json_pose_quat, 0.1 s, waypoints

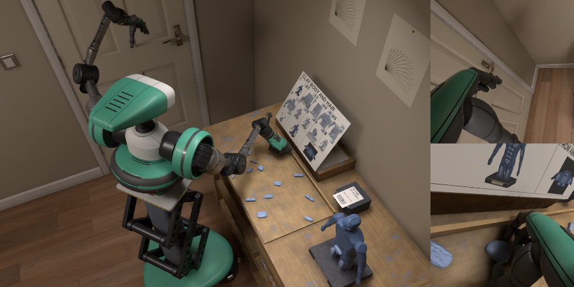R 550 -355 11, 0 0 -100, 8 -100 0, 28, tips 16 17 107, 16 77 108, 6 43 74, -10 40 66, -22 39 59. L 431 306 629, 0 0 -100, -100 0 0, 96, tips 15 12 123, 21 -106 124, 4 -106 125, -13 -107 122, -28 -104 102. Base. Camera -758 -822 1633, 56 37 -74, 47 -88 -9
{"right": {"position": [0.550, -0.355, 0.011], "rotation": [0.001, -0.999, -0.040, -0.001], "gripper": 0.028, "thumb": [0.016, 0.017, 0.107], "index": [0.016, 0.077, 0.108], "middle": [0.006, 0.043, 0.074], "ring": [-0.010, 0.040, 0.066], "little": [-0.022, 0.039, 0.059]}, "left": {"position": [0.431, 0.306, 0.629], "rotation": [0.000, 0.707, -0.707, 0.000], "gripper": 0.096, "thumb": [0.015, 0.012, 0.123], "index": [0.021, -0.106, 0.124], "middle": [0.004, -0.106, 0.125], "ring": [-0.013, -0.107, 0.122], "little": [-0.028, -0.104, 0.102]}, "base": [0.000, 0.000, 0.000]}

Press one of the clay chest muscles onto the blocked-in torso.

{"right": {"position": [0.550, -0.354, 0.001], "rotation": [0.001, -0.999, -0.040, -0.003], "ring": [-0.010, 0.040, 0.065], "little": [-0.021, 0.039, 0.059]}, "base": [0.000, 0.000, -0.001]}
